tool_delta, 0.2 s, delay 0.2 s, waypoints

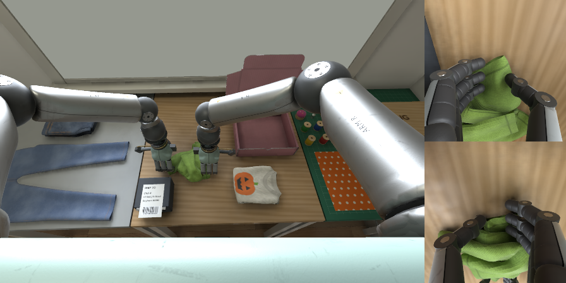R -11 729 352, 0 100 0, 0 0 -100, 29, tips 0 -24 144, 23 23 146, 0 23 146, -23 23 146. L -187 728 363, 0 100 0, -1 0 100, 30, tips 0 24 144, 23 -24 146, 0 -23 146, -23 -24 146. Base. Head 0 57. Camera 748, 0 84 54, 100 0 0

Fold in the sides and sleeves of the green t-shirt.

R500500502500499500471t500524491i500485497m500485496r500486496 L500501502500501500470t500476492i500515496m500515496r500516496 B500500500
